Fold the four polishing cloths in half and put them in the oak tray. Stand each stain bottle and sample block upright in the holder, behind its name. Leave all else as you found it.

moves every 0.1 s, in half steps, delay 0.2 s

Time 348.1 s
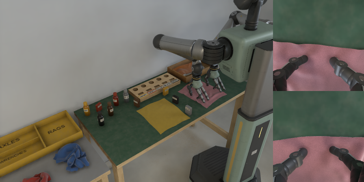C534 R632763645500600500564500423043t500469645i523600631m500529647r477603629e674647686 L595764614501600500437501577042t500531645i523398629m500472647r477397629e532652608

hold
L501500499
R501502499 L501502499
hold
R501504499 L501504499m500499500
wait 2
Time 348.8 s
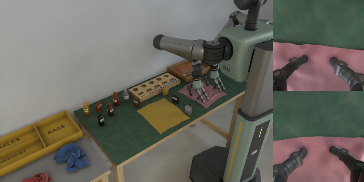C534 R632763645500600500564500423043t500469645i523600631m500529647r477603629e674648686 L595764614501600500437501577041t500531645i523398629m500472646r477397629e532653608

Rt500501500 Lm500498501
R501502499
hold
Rt500501499 Lm500497501
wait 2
Rt500504500i500502498m500497500 Lt500497500m500502501
Rm500495500 Lt500495500m500504501
R503504500t500504500
Rt500504500 L500502500t500495500m500505500
Rt500505500m500499500 Lt500495500m500505500
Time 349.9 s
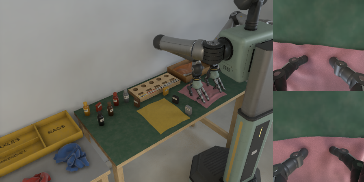C534 R632764645500600500564500423040t500471645i523600632m500528646r477603629e674648686 L595765614501600499437501577039t500529645i523398629m500473646r477397629e532653608

Lt500495500m500505500
R501502499t500505500 Lt500495500m500501500
Rt500505500m500499500 Lt500495500
R501504499t500505500 Lt500495500
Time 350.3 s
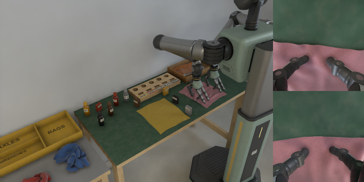C534 R632763645500600500564500423039t500473645i523599632m500529647r477603629e674648686 L595764614501600499437501577032t500524645i523398629m500474647r477397629e532653608

Rt500503499m500497499r500500501 Lt500495500m500501500
Rt500506498i500501499m500491498r500497503 Lt500495500m500501500
Rt500509497i500498502m500486497r500494505 Lt500495500
Ri500495504m500487497r500494505 Lt500495500m500501500
R504502496t500509498i500494505m500491498r500494505 Lt500494500m500501500
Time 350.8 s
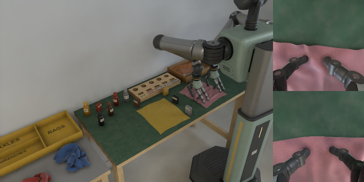C534 R632764646500600501564501423034t500475645i523599632m500527646r477602629e674648686 L595764614501600499437501577028t500518645i523398629m500472647r477397629e532653608

Rt500508499i500494505m500494499r500494505 Lt500494500m500501500
R503502497t500507499i500495504m500495499r500493505 Lt500493499m500501500
R503504497t500506499m500496500r500493505 Lt500493499
Rt500506499i500497502m500496500r500493504 Lt500493499
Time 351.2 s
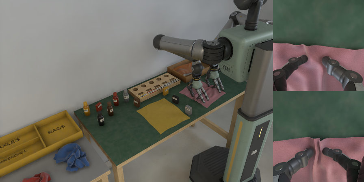C534 R632764645500600501564500423014t500483643i523593637m500514643r477595635e674648686 L595764615500600500437500577026t500515646i523398629m500471647r477397629e532653608

Rt500506499r500493504 Lt500493499
Rt500507499m500497499 Lt500494499
Rm500497499r500494503 Lt500494499
Rt500507498m500497499 Lt500494499
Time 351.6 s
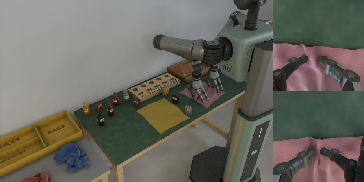C534 R632764646500600501564501423008t500485643i523588641m500510643r477586641e674648686 L595764615500600500437500577021t500511646i523398629m500472647r477397629e532653608

R504502496r500496502 Lt500495500
Rt500506499m500497500r500496502 Lt500499500m500501500
R503504497 Lt500497498i500502502m500507499r500502502
Rt500505499 Lt500493496i500506505m500512497r500506505
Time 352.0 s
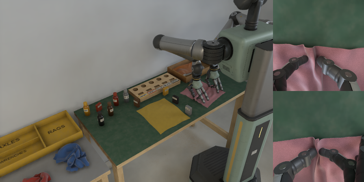C534 R632764645500600501564501423003t500488643i523587642m500508643r477581644e674648686 L595764614501600500437501577015t500505645i523398629m500472646r477397629e532653608

Rt500506499m500496499 Lt500492496m500514497
R503504497t500506498 Li500506505m500511497r500506505
L501500499t500495498i500506505m500507498r500506505
Rt500507498m500495498 Li500506505m500507498r500507505
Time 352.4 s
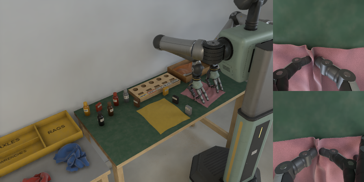C534 R632764645500600501564501423002t500489643i523587642m500508643r477578645e674648686 L595765614501600500437501577003t500501643i523402633m500481645r477402633e533653608

Li500507505r500507505
Lt500495498r500507504
Lr500507504
R504502496 Li500502501m500508498r500506504
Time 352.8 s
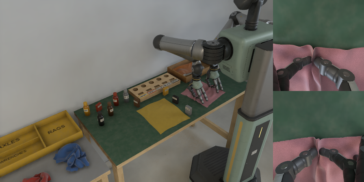C534 R632764646500600501564501423002t500489644i523587642m500508643r477578645e674648686 L595765614501600500437501577001t500500642i523408638m500481645r477409638e533653608

R504500496 L501496499i500502501r500506503
R503496497m500494498 L501492499i500503501
R501490499499498499500 L500488500500498500500t500495498i500503502r500502501
R501484499 L500484500499498499500i500504502r500503501
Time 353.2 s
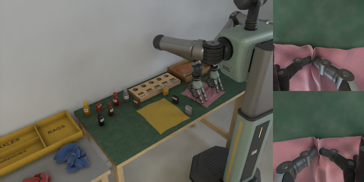C534 R632764645500600501564500423001t500490644i523587642m500509644r477578645e674648686 L595765614501600500437501577001t500499643i523413641m500481645r477416643e533653608

R501478499497498497500 L501480499499498499500i500504502m500508498
R499476499m500493498 L501476499499498499500i500502501
R499476499496498499500 L501476501497498500500t500494498i500502501r500501500
R501476499t500506498 L501476501497498500500i500503501
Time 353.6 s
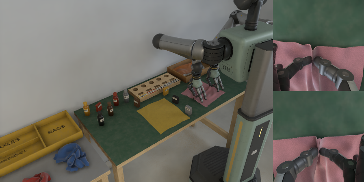C534 R632761645501600499565498424001t500491644i523587642m500509644r477578645e675646686 L595761614501600499436502577000t500499643i523417643m500481645r477421645e532651607

R501476499497498497500 L501476501499498499500i500502501m500509497
R501478499t500507497 L501478499499498499500i500502501
R500482497499498499500m500493497 L501480499499498499500i500502501m500510497
R500486497 L500486500499498499500
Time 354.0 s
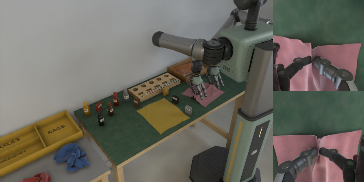C534 R632756645503600497566496425000t500490644i523587642m500509644r477578645e676642686 L595756615502600498435503576000t500499644i523420644m500481645r477422645e531647606

L501494499i500501500
Li500501500
hold
hold
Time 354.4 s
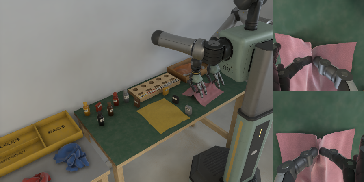C534 R632753645504600496566495425000t500491644i523587642m500509644r477578645e676640686 L595753615503600496434505575000t500499644i523422645m500481645r477422645e530645605

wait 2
R503494500 L500494500500502500500
R501488501500502500500 L501488501
R501480501 L501480504500502500500
R501474501497504500500 L501472504500504500500
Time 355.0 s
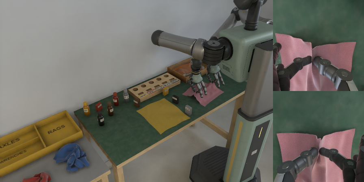C534 R632752645504600496566495425000t500491644i523587642m500509644r477578645e676640686 L595753615503600496434505575000t500499644i523422645m500481645r477422645e530645605

R500466503 L500464506499504499500
R500458506499504499500e510466499 L500458508497504500500e499464496
R500450506499506499500 L500452511497506500500e503456497
R498444510500506500500 L500446514500506500500
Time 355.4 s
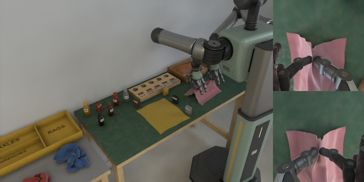C534 R632746646504600495564494424000t500491644i523587642m500509644r477578645e679636687 L594746616504600496436506577000t500499644i523422645m500481645r477422645e530640604

R501440516500504500500 L500440520500504500500
R503438523499504499500 L498438527499504499500
R501440530 L500440534
R500440534 L498442538
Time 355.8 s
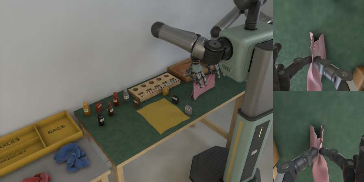C534 R632734649504600494561493421000t500491644i523587642m500509644r477578645e683627686 L594734620504600495439506579000t500499644i523422645m500481645r477422645e530631603

R500444540 L498444541
R500450542 L498448544e514464500
R498460547501500501500 L497460548501500501500e518468507
R497470551503500503500 L495470555503500503500
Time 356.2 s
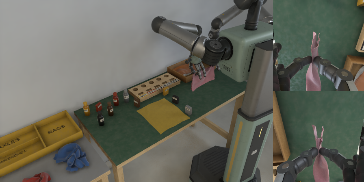C534 R632721657504600494560492420000t500491644i523587642m500509644r477578645e690619686 L593722629504600494440507580000t500499644i523422645m500481645r477422645e531622601

R497484559504500501500e513486496 L494482559503500503500
R495492564504502501500 L492490564503502503500
R492496566504502501500 L491496568503502503500
R494498568506502503500 L492498569506502503500
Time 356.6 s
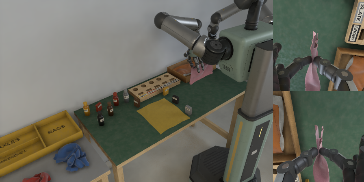C534 R631716669503600495560495420000t500491644i523587642m500509644r477578645e695615685 L592716642503600496440505580000t500499644i523422645m500481645r477422645e535617603

R495500566506502503500 L492498566506502503500
R494498565506500503500 L491498565506500503500
R494498565506500503500 L492498566504500504500
R492498566506502503500 L491498568504502504500e535498530
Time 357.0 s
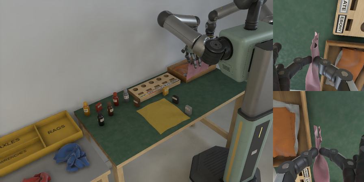C534 R629715684501600498559498419000t500491644i523587642m500509644r477578645e697615685 L590716657501600498441502581000t500499644i523422645m500481645r477422645e540617609

R492498569 L491496568506502503500e536498529
R494498568504502501500 L491496568506502503500e535502527
R494498565506502503500 L489498566
R492498564506500503500e482500498 L491496565506500503500
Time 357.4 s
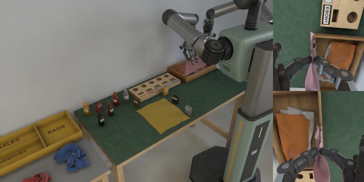C534 R627715700499600500558501419000t500491644i523587642m500509644r477578645e696616685 L588715673499600501442498581000t500499644i523422645m500481645r477422645e547617615

R489498564506500503500 L488498565507500504500
R485498565507500504500 L485500565507500504500
R484502561508500506500 L484502563507500504500
R482504562508500506500 L481502563508500506500
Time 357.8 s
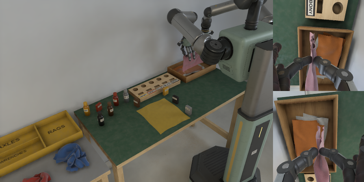C534 R625715714497600504558505419000t500491644i523587642m500509644r477578645e693617685 L586716688497600504442495582000t500499644i523422645m500481645r477422645e555618621

R482504559507502504500 L482502559508500506500
R483504554507500504500 L481502555508500506500
R487502544507500504500 L484502547507500504500
R487500538507500504500 L487502538507500504500
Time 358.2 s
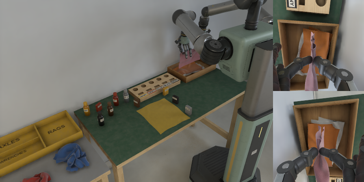C534 R621716728493599508557511419000t500491644i523587642m500509644r477578645e688620685 L582716703493599509443489581000t500499644i523422645m500481645r477422645e564622627

R490502530506500503500 L490500530
R493502524506500503500 L490500524506500503500
R493498518e484520501 L493500518
R494498511e487520501 L494500511
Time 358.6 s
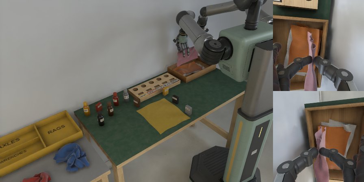C534 R619717737491599512557515419000t500491644i523587642m500509644r477578645e684623685 L579717711491599513443484581000t500499644i523422645m500481645r477422645e571625630

R497500503e486512500 L497498503501500501500
Re492508500
hold
hold
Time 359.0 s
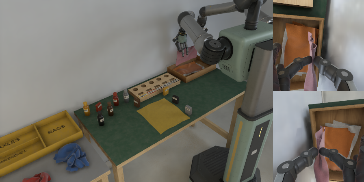C534 R617717740490599513557517420000t500491644i523587642m500509644r477578645e682625686 L578718714490598514443483581000t500499644i523422645m500481645r477422645e573627631

hold
hold
hold
hold
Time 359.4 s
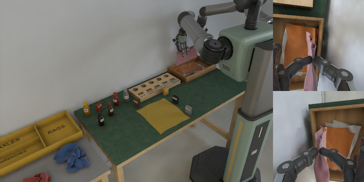C534 R617717740490599513557517420000t500491644i523587642m500509644r477578645e683625686 L578717714490598514443482580000t500499644i523422645m500481645r477422645e573627631

L499498493
R499496496
hold
L499500496
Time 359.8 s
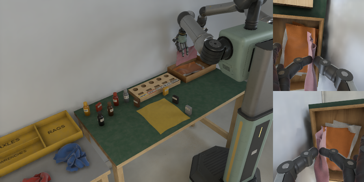C534 R617717740490599513557517420000t500491644i523587642m500509644r477578645e682625686 L578717714490598514443482580000t500499644i523422645m500481645r477422645e573627631

hold
hold
hold
hold
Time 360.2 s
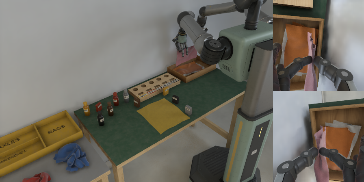C534 R617717740490599513557517420000t500491644i523587642m500509644r477578645e682625686 L578718714490598514443482580000t500499644i523422645m500481645r477422645e573627631

hold
Rm500492497
hold
hold
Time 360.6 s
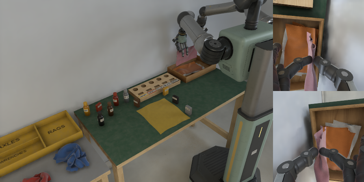C534 R617717740490599513557517420000t500491644i523587642m500509644r477578645e682625686 L578718714490598514443482580000t500499644i523422645m500481645r477422645e573627631

hold
hold
hold
hold
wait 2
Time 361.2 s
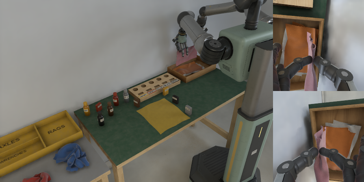C534 R617717740490599513557517420000t500491644i523587642m500509644r477578645e682625686 L578718714490598514443482580000t500499644i523422645m500481645r477422645e573627631

R497502500 L496502499
R494508503 L493506504
R490514510503500500500 L489514508
R487520513 L487520513
R490528507 L489528508
